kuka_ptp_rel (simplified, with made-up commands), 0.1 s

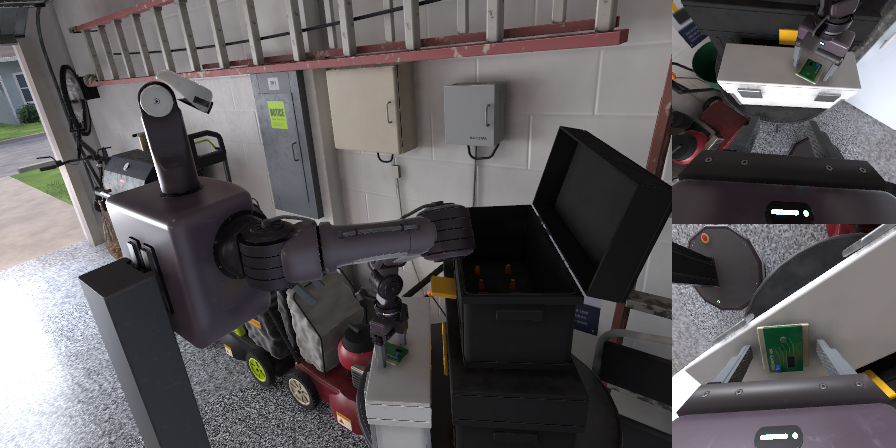R joints 89 42 -121 107 -60 -10 -123, 407 -190 988, 0 0 -100, 100 9 0, 92. L joints 74 59 -99 136 -35 -27 -94, 367 31 1116, 32 -56 -77, -87 -50 0, 68. Torso joints 932. Camera -305 -782 1749, 64 66 -38, 68 -73 -12

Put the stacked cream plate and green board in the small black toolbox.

R: GRIP(64.0)
